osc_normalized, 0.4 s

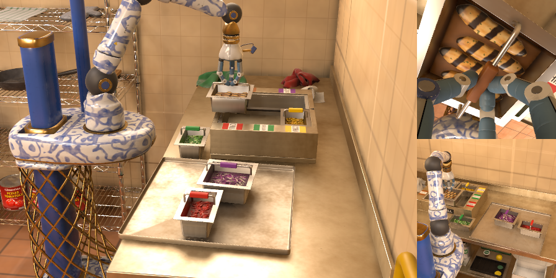R 498 160 225, 0 -1 -100, -1 -100 1, 8, tips 0 -18 146, 7 6 143, -8 6 143. Base. Camera 677 -1725 814, -13 91 -40, 99 14 -1

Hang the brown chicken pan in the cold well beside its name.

[0.186, 0.543, -0.001, 0.004, -0.004, 0.014, 1.00, 0.000, 0.000, 0.000, 0.000, 0.000, 0.000, 0.000, 0.000, 0.000, 0.000, 0.000, 0.000]
